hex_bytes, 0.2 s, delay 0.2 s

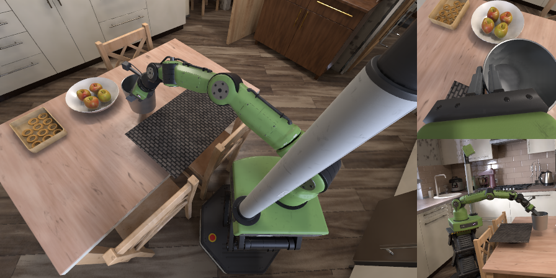R -281 597 581, -65 74 18, 17 -9 98, 14. Camera 1524, 7 84 54, 100 -8 0

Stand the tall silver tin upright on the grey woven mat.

6B679069C800800800FFF
